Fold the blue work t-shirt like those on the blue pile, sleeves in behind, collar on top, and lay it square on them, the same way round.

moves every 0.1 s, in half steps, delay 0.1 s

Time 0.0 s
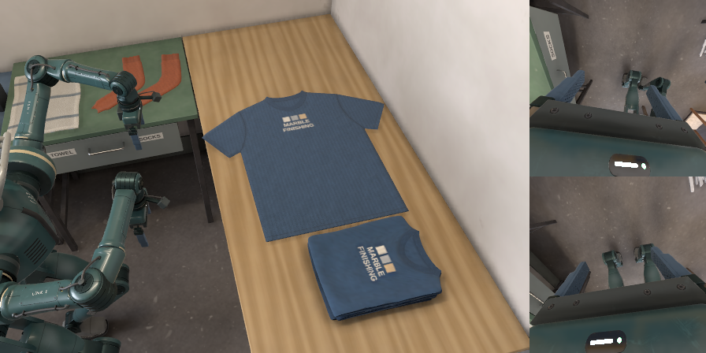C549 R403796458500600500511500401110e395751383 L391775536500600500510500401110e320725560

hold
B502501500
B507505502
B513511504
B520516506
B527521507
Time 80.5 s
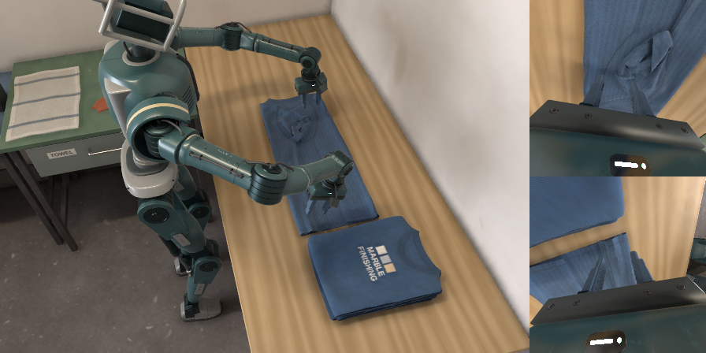C549 R534799475477597494405476478044e497714431 L538798597507600502403507477044e465738624

R492458500504500484500 L496458496
hold
L501500499
hold
hold
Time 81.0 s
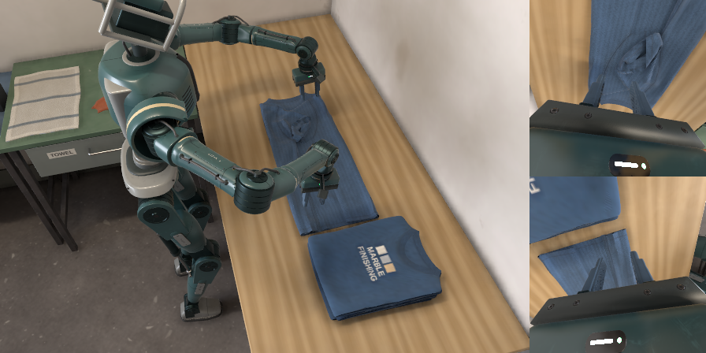C549 R532789475490599497403490478044e491709423 L537789596510599502403510477044e464735628

hold
L494506500500494500500
L486510500499486501500
L479514499499482501500
L476516499497480500500
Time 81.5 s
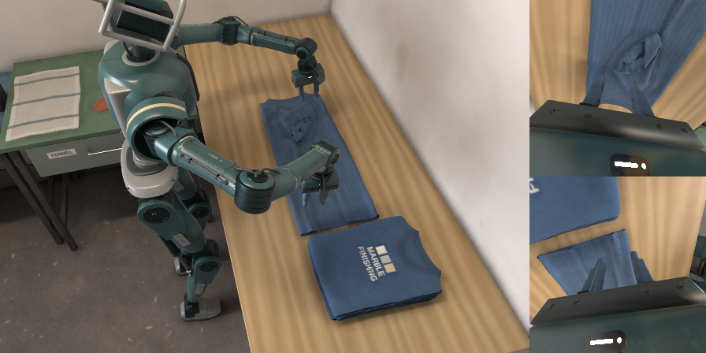C549 R532789475490599497403489478044e491709423 L536790596509600502404510473044e463736628

L473518499497476500500
L472518498499474501500
L469522498497472503500
L467522497497470503500
L465524500497468503500
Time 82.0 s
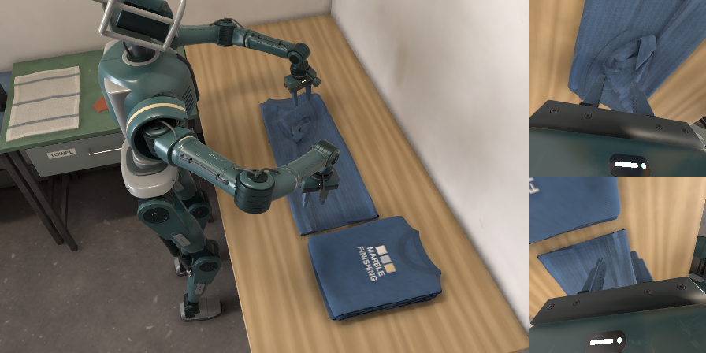C549 R532789475490599497403489478044e491709423 L529794595508600502413508452044e458740631

L463524498497468503500
L462528497497466503500
L459528497497464503500
L459528497497462503500
L459530497497462503500
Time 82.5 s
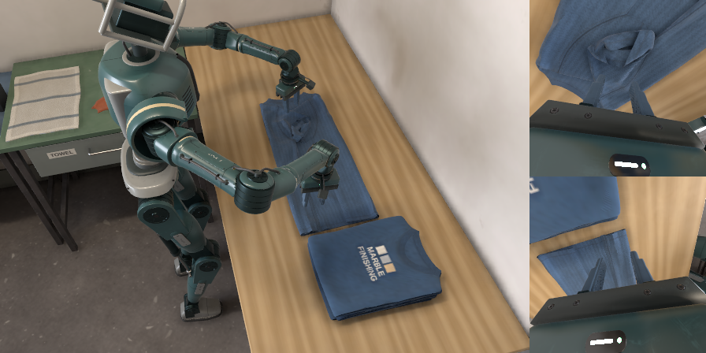C549 R532789475490599497403489478044e491709423 L519801595505600501431505428044e452745634

L460532496499462504500e479514508
L466532495499466504500
R500500500 L472532495499470504500
L476534496499476504500
L484532496499482504500
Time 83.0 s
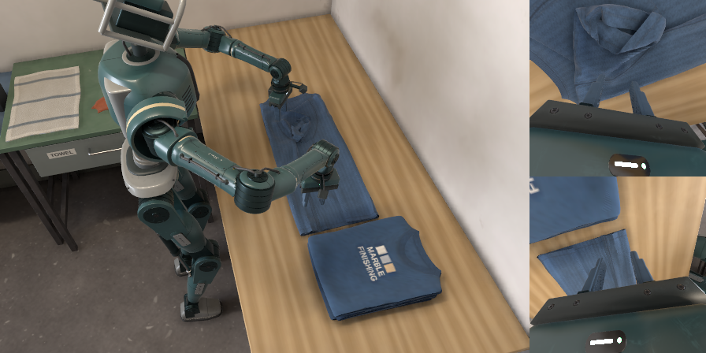C549 R532789475490599497403489478044e491709423 L509809593502600501458501409044e446749636

L493532496499488501500
L500532494
L503530497
L506526497
L507522498500502500500
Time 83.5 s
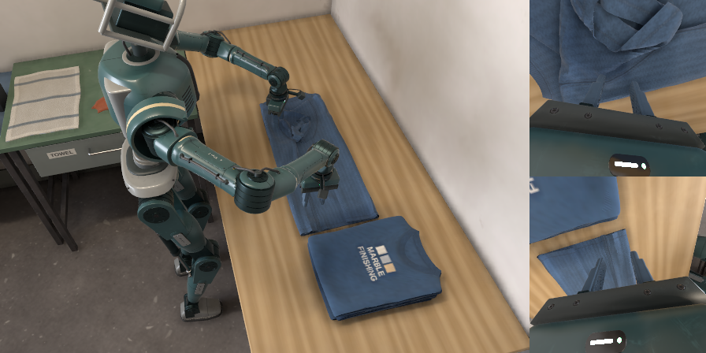C549 R532789475490599497403489478044e491709423 L507818592500600500466500406044e445753634

L513516495
L517508494
L521504492501500499500
L522502491
L525500491500500497500
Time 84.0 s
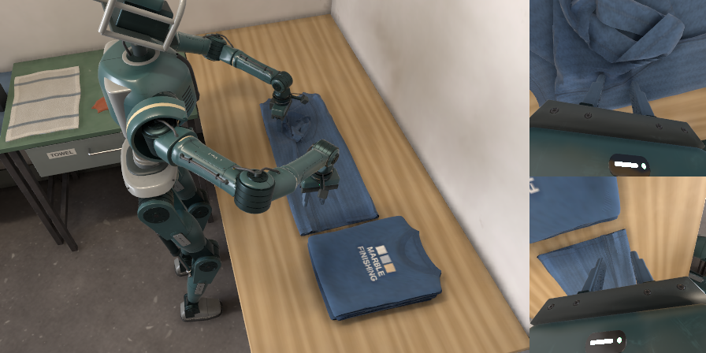C549 R532789475490599497403489478044e491709423 L511821591500600500466500406044e448754631

L527498489
L527500492
L527500489501500499500
L527500489
L527500489500500497500
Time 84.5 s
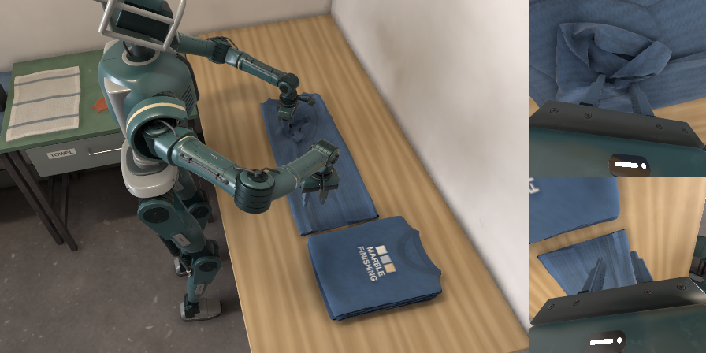C549 R532789475490599497403489478044e491709423 L518821589502600501466501406044e452754626

L528500491
L528500491500500497500
L525500491
L522500491
L522498491501500499500
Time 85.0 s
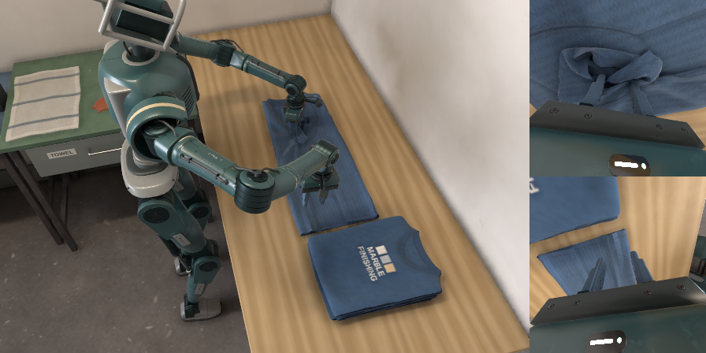C549 R532789475490599497403489478044e491709423 L525822586503600501466502406044e457754621

L520498494
L511500497
hold
hold
hold
L494502500499500499500
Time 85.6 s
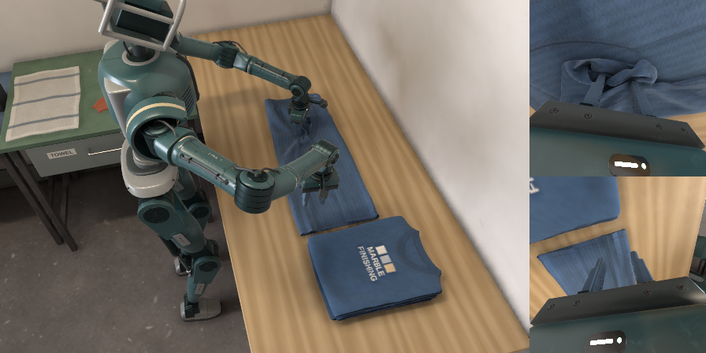C549 R532789475490599497403489478044e491709423 L528821585504600501466502406044e460753617

L489502503
L483502506
L480500509
L478500509
L478500509
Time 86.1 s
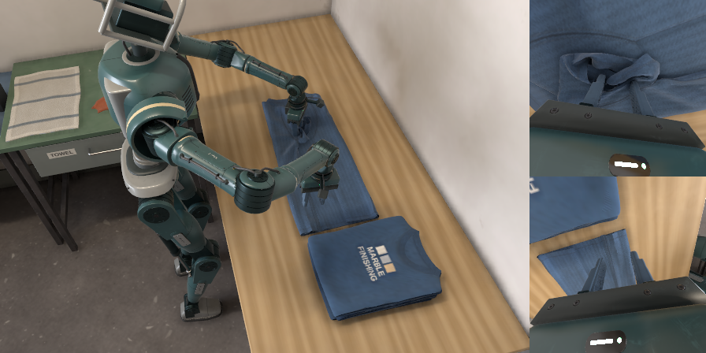C549 R532789475490599497403489478044e491709423 L525822586504600501466502406044e457754621

L476500508
L476500508
L478500509
L479502508500500500500e486496520
L482502508
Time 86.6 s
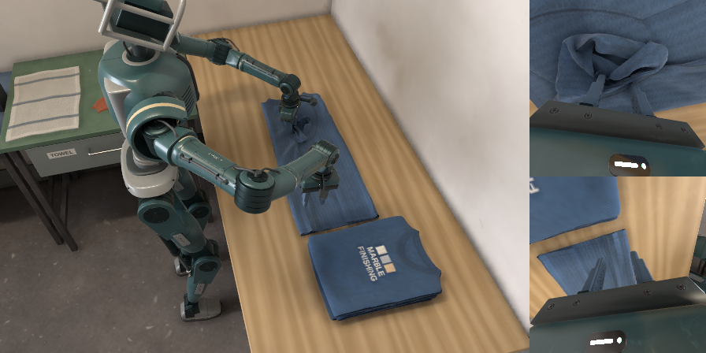C549 R532789475490599497403489478044e491709423 L519822588505600501466502406044e452755626

L486500506
L492500503
hold
hold
hold
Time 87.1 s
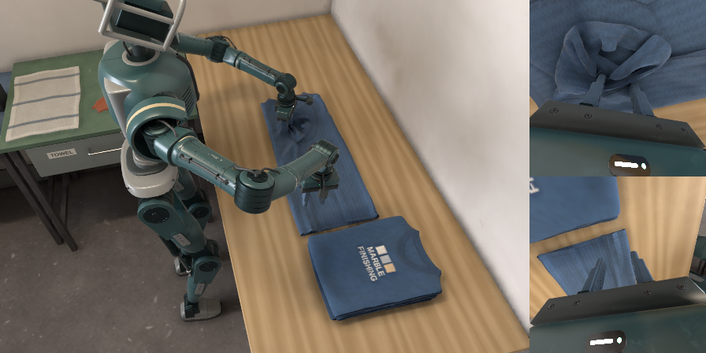C549 R532789475490599497403489478044e491709423 L516822589505600500466502406044e450754628

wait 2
L500488500
L501474499
L503460500
L506454500
L511448502501502501500
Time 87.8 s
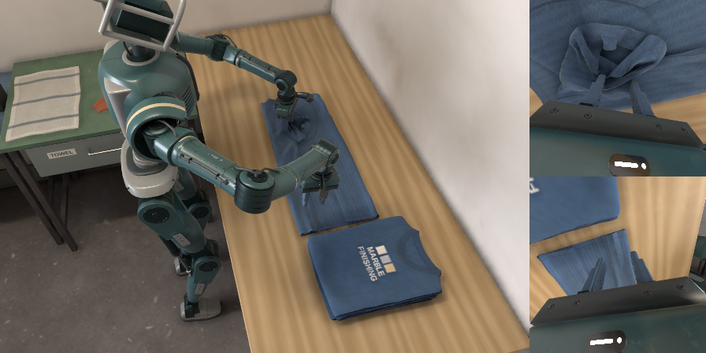C549 R532789475490599497403489478044e491709423 L516817589505600501466502406044e451753629

L519448504501504501500
L529448508500508500500
L537450513500510500500
L543456516501512499500
L543464519501514499500
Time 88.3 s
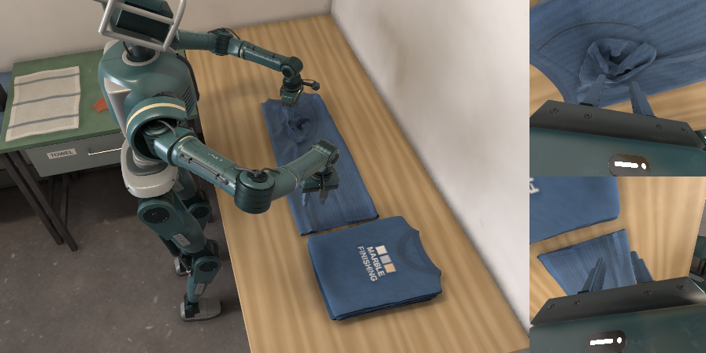C549 R532789475490599497403489478044e491709423 L522803591504600501461503408044e455747629

L542472520500516500500
L539478520500514500500
L533484517500512500500
L527488515500510500500
L516494509
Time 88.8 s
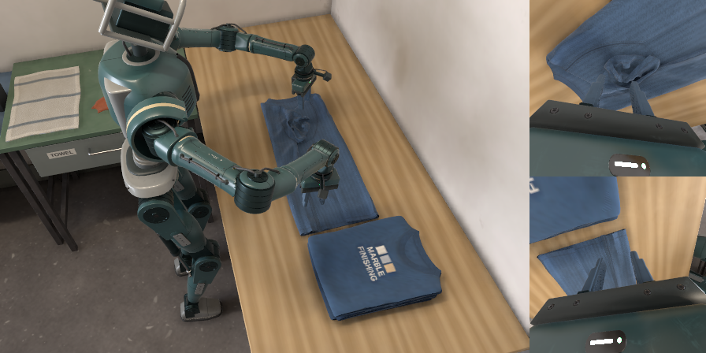C549 R532789475490599497403489478044e491709423 L533796596505600501450503414044e461742626

hold
L501500501
hold
L500502500501498499484
L496504499501492499500
L492510500500484500500
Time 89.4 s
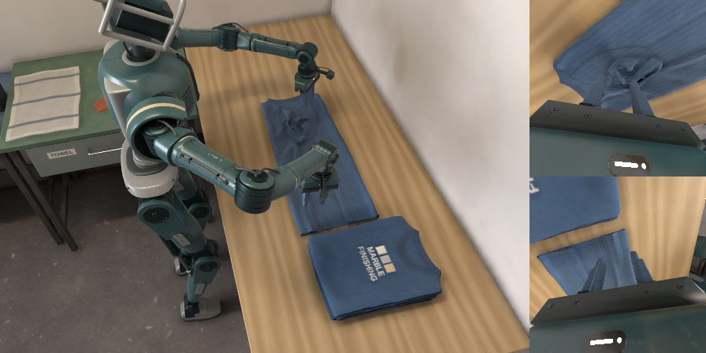C549 R532789475490599497403489478044e491709423 L535796597505600501449504414036e462741626

L489512500500478500500
L486514500499474501500
L484516499499470501500
L484518499499468501500
L484518499499468501500
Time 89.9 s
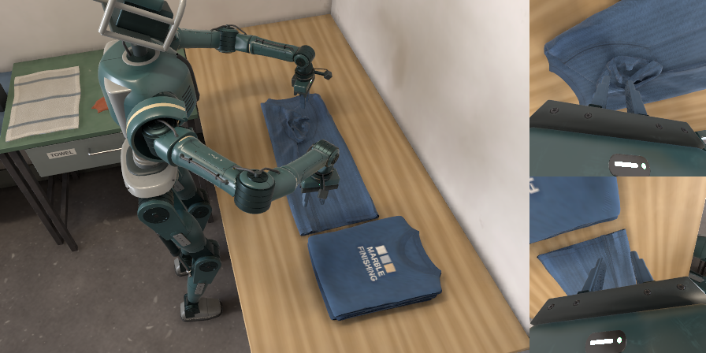C549 R532789475490599497403489478044e491709423 L532799597504600502467503406028e460743626

L483520501499468501500e490508507
L483522501499468501500
L483524501499466501500
L484524499499468501500
L487524499499470501500
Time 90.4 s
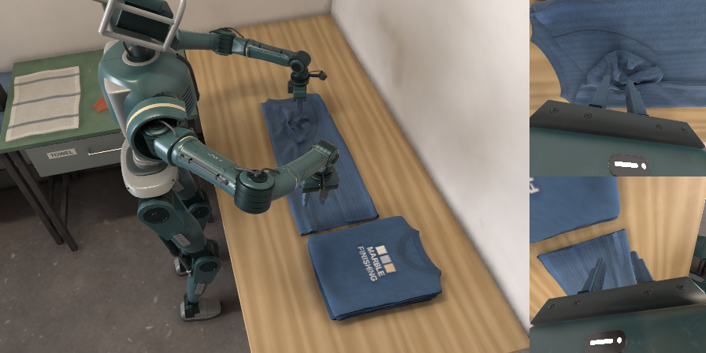C549 R532789475490599497403489478044e491709423 L527804597503600501496501400028e457747628

L490528499499474501500
L493528499499476501500
L493528499499480501500
L494526500499486501500
L497524500500492500500
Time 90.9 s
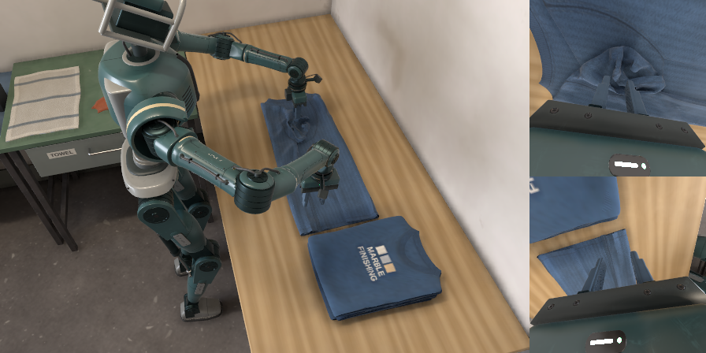C549 R532789475490599497403489478044e491709423 L525811597501600500519500402028e455751627

L499524499500496500500
L500522500
L500520500
L500516500
L500514500
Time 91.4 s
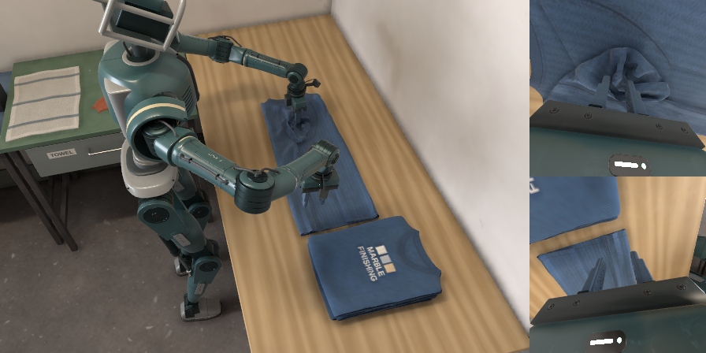C549 R532789475490599497403489478044e491709423 L524817597501600500523500403028e455753625

L500510500500502500500
hold
hold
hold
L500498500500500500472
hold
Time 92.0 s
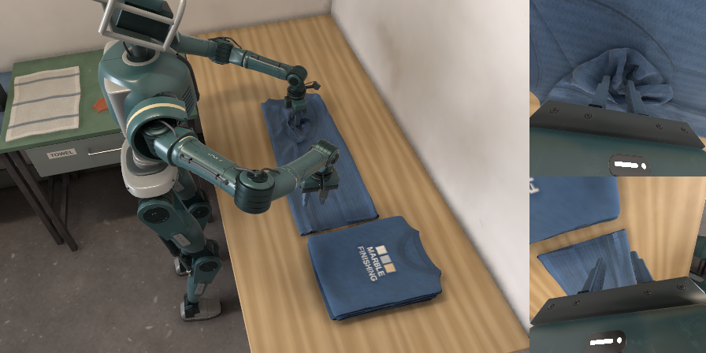C549 R532789475490599497403489478044e491709423 L524819597501600500522500403028e455754624

hold
hold
hold
hold
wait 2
L500496500500494500500
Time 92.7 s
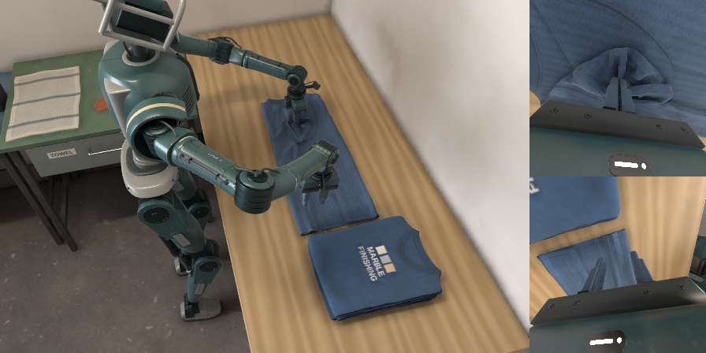C549 R532789475490599497403489478044e491709423 L524819597501600500522500403002e455754625

L503490500500488500500
L503486500500484500500
L503484497501484499500
L501482499501482499500
L503480500501480499500
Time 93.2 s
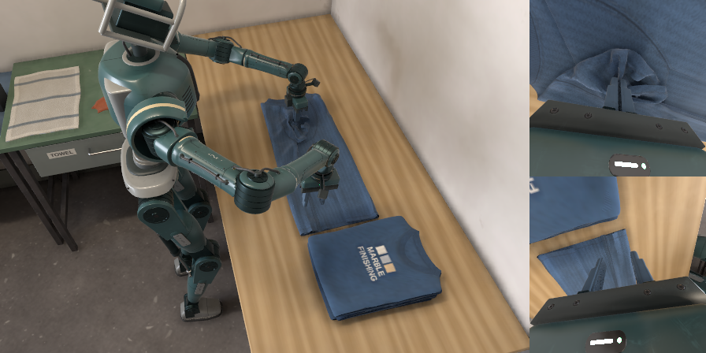C549 R532789475490599497403489478044e491709423 L525817596501600500532500405002e455753625

L506478500500480497500
L506478500500478497500
L507476501500474497500
L508476500500472497500
L508476500500470497500
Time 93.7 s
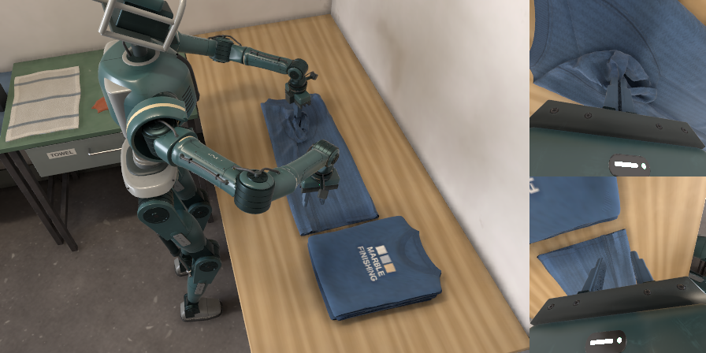C549 R532789475490599497403489478044e491709423 L526811597503600501550500414002e455753625

L510476501500470497500
L513478501500468497500
L514478502498468496500e507492498
L514482502498468496500e506492500
L516484504500466494500
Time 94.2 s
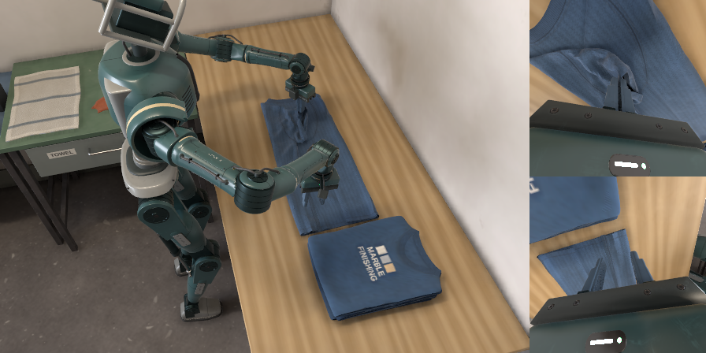C549 R532789475490599497403489478044e491709423 L529805597505600502572497431002e456751625

L519490504500468494500
L520490505497470494500
L520494505497470494500
L520496505500472494500
L520498505500474494500
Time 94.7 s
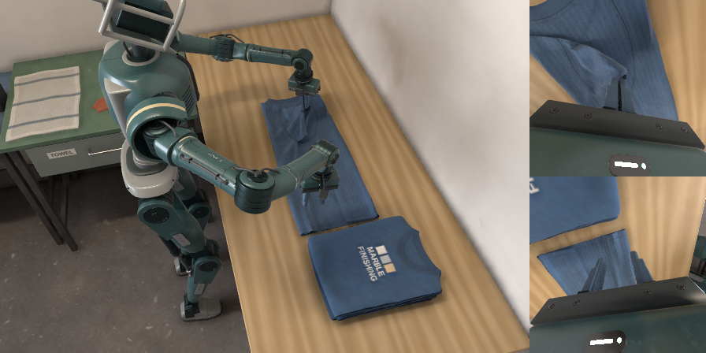C549 R532789475490599497403489478044e491709423 L534802598509600502589493455002e458751623

L519498507498476493500
L517500505497478494500
L513500504498482496500
L509500503500490497500
hold
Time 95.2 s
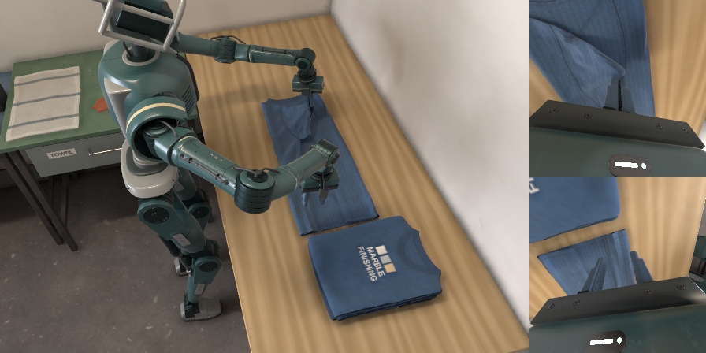C549 R532789475490599497403489478044e491709423 L538802599513599503596488474002e459751621

hold
hold
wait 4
L504504501499494499500
L510508504497488497500
L514514505498482496500
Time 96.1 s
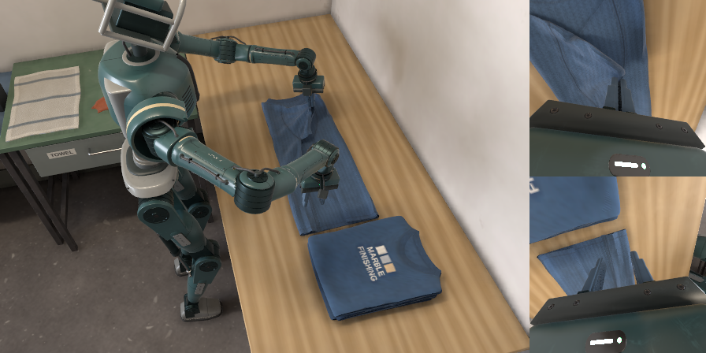C549 R532789475490599497403489478044e491709423 L539802600514599503597487478002e460751621

L516516507498480493500
L517518505498478493500
L519520507497474492500
L519524507497474492500
L517526508497476492500
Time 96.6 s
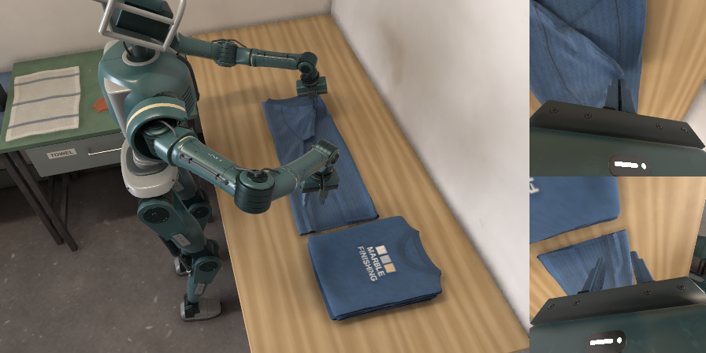C549 R532789475490599497403489478044e491709423 L544807602519598505598481499002e460753618

L516526507497478492500
L516526507497478492500
L514528505497480492500
L511528502497482492500
L509526503496484493500
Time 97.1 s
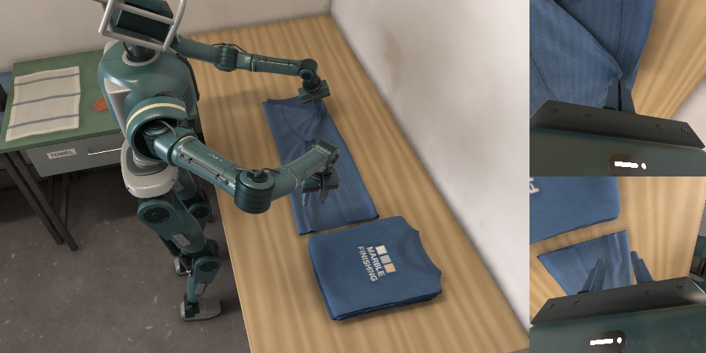C549 R532789475490599497403489478044e491709423 L548814603525597506595474518002e460755615

L507524504497486494500
L507520504498488496500
L506516503498490496500
L503508500
hold
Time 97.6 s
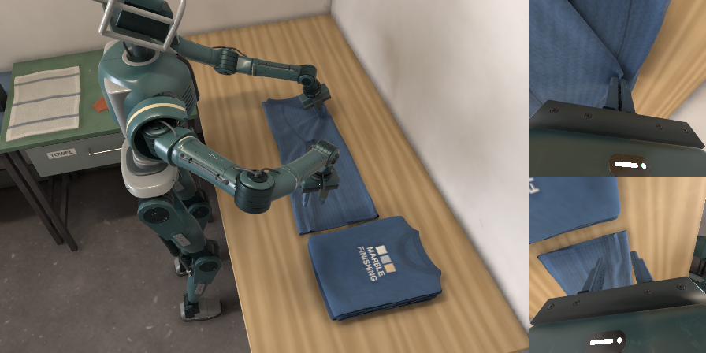C549 R532789475490599497403489478044e491709423 L549819604529596507591471529002e460757612

hold
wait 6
L497494500501500501500e500494508
L492486500500502503500
L486480498499504504500
L483478495500504506500
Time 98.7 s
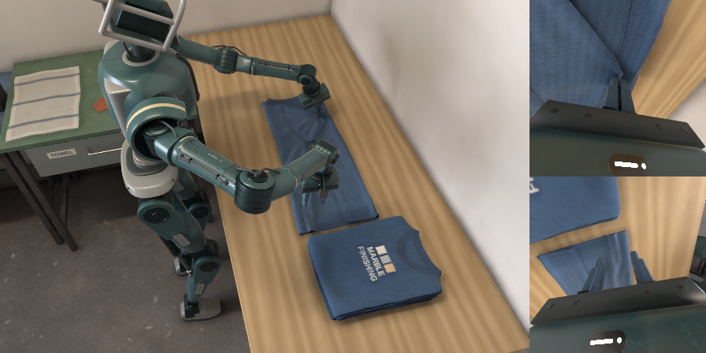C549 R532789475490599497403489478044e491709423 L548818604528596507591471529002e460757614

L480476495500506506500
L479474494500506506500
L476474494500506506500
L476474494500504506500
L476478494500504506500
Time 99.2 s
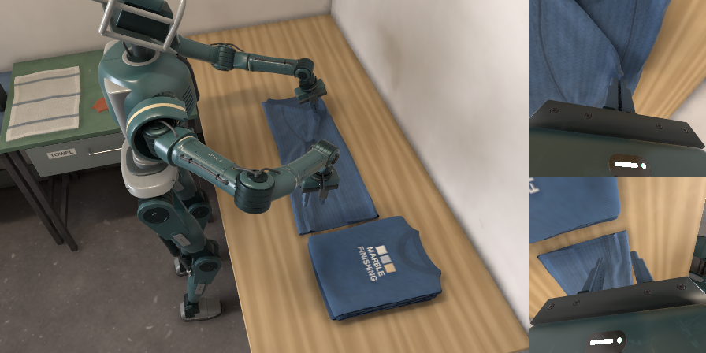C549 R532789475490599497403489478044e491709423 L543811602524597505594476524002e457757618

L477482495500504506500
L480484495500504506500
L484488496500504506500
L491494497
hold
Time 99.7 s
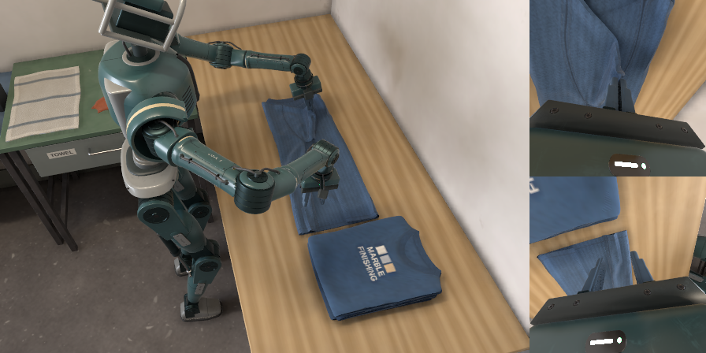C549 R532789475490599497403489478044e491709423 L538807601519598505596480520002e455757621

hold
hold
L494490497499500501500
L487480496
L481474496499502504500
L479470496
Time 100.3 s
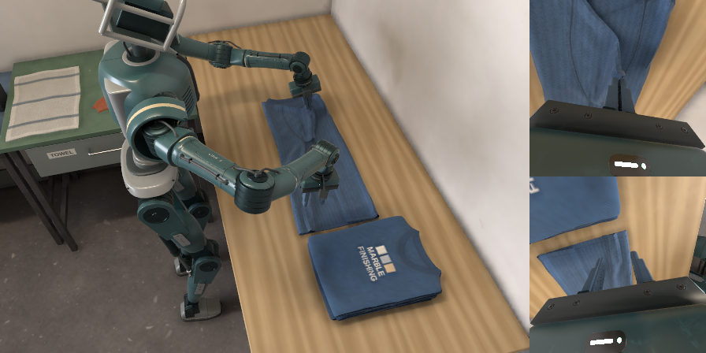C549 R532789475490599497403489478044e491709423 L536804600519598504596481520002e455756622

L477464495499502507500
L473462494499504507500
L469460492499504507500
L464458491499504507500e495488517
L462456491499504510500e496486519
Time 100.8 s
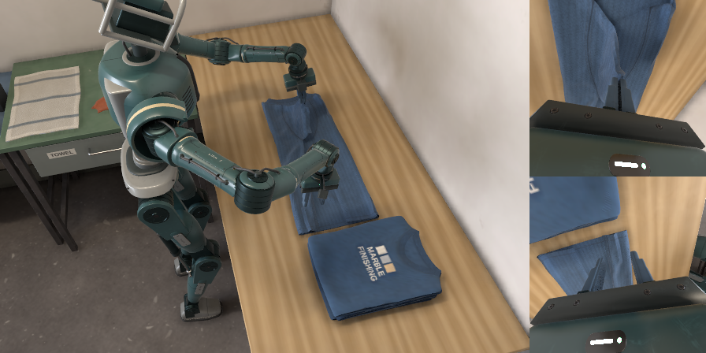C549 R532789475490599497403489478044e491709423 L530795599514599503597486517002e453755625

L459456491499504510500e495488517
L454460490499504507500e494482524
L453462489499504507500e493470534
L450466489499504507500e491462538
L449468490499504507500e490460540
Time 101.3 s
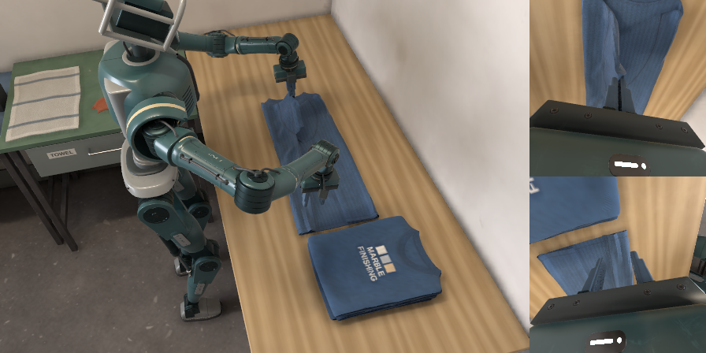C549 R532789475490599497403489478044e491709423 L518784596507600502599492514002e452750631

L447474489499506507500e488462536
L447482489499506507500e485470530
L450488489499504504500e484476526
L453492489499504504500e484476526
L457494490499504504500e487474523
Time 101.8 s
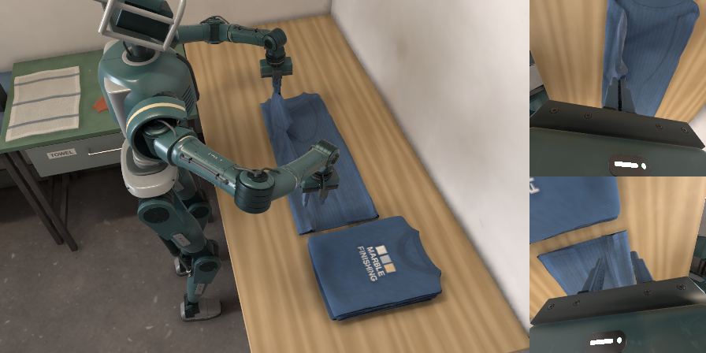C549 R532789475490599497403489478044e491709423 L505778593503600501599497510002e448742640

L462496491499504504500e488474522
L467498494
L473498494499504501500
L484498496
hold
